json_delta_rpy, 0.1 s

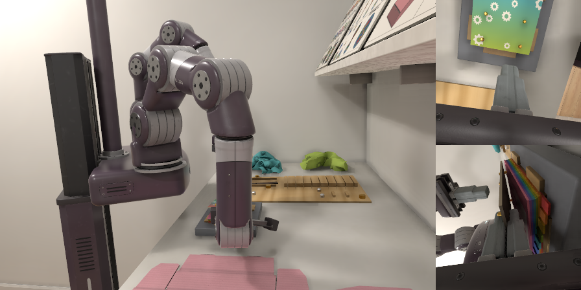R 222 -224 61, 22 97 -13, -6 -12 -99, 7. L 264 -84 100, -11 -23 -97, -91 42 0, 0. Base. Camera 13 -1036 356, 22 96 -16, 97 -24 -6

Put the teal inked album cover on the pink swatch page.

{"right": {"position": {"x": -0.4, "y": -0.1, "z": 0.5}, "rotation": {"roll": 0.0, "pitch": 0.4, "yaw": 0.0}, "grip": 0.23}}
